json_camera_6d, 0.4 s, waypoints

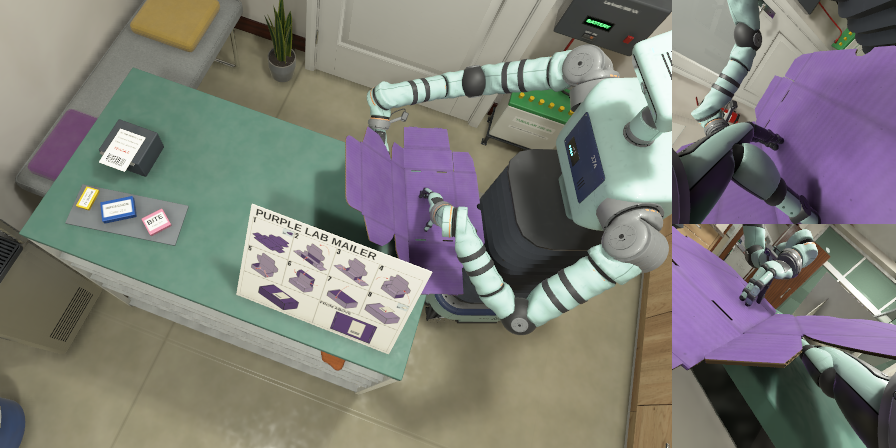R 122 -171 1416, -11 67 74, -5 74 -67, 22, tips 46 89 61, 22 118 85, 3 129 86. L 256 -35 1346, -26 34 90, 1 94 -35, 81, tips 11 11 103, 18 -89 104, 3 -90 105. Base. Camera 2101, 8 -38 -92
{"right": {"position": [0.122, -0.171, 1.416], "rotation": [0.993, 0.110, 0.045, -0.052, 0.737, -0.674], "gripper": 0.022, "thumb": [0.046, 0.089, 0.061], "index": [0.022, 0.118, 0.085], "middle": [0.003, 0.129, 0.086]}, "left": {"position": [0.256, -0.035, 1.346], "rotation": [0.966, 0.080, 0.244, 0.011, 0.937, -0.349], "gripper": 0.081, "thumb": [0.011, 0.011, 0.103], "index": [0.018, -0.089, 0.104], "middle": [0.003, -0.090, 0.105]}, "base": [0.000, 0.000, 0.000]}

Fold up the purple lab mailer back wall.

{"right": {"position": [0.144, -0.160, 1.392], "rotation": [0.995, 0.091, 0.041, -0.039, 0.737, -0.675], "gripper": 0.022, "thumb": [0.049, 0.089, 0.058], "index": [0.023, 0.120, 0.081], "middle": [0.003, 0.129, 0.085]}, "left": {"position": [0.255, -0.028, 1.356], "rotation": [0.943, 0.093, 0.320, 0.028, 0.935, -0.355], "gripper": 0.073, "thumb": [0.015, 0.006, 0.104], "index": [0.018, -0.091, 0.104], "middle": [0.002, -0.090, 0.106]}, "base": [-0.001, 0.000, 0.000]}
